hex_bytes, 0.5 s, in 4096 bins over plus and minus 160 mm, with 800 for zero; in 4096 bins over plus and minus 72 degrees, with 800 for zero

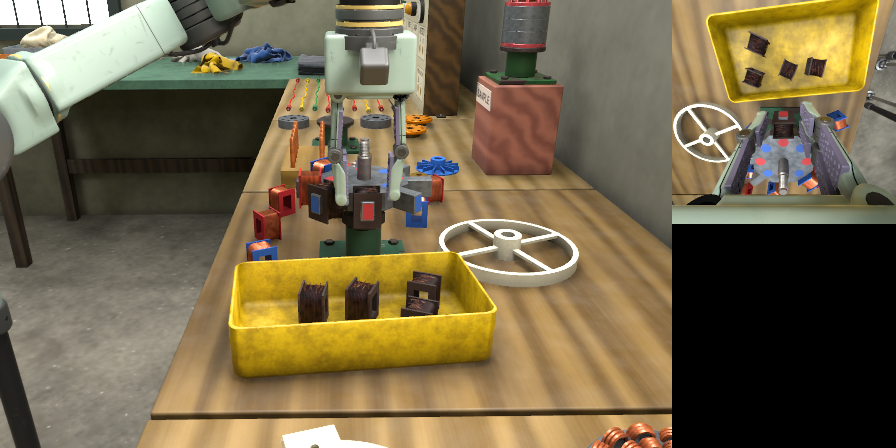R 31 192 576, 0 100 0, -100 0 0, 40. Base. Camera 328, 0 38 92, 100 1 0

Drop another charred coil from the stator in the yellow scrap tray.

7FB8028DD8018007F1AA4800800800
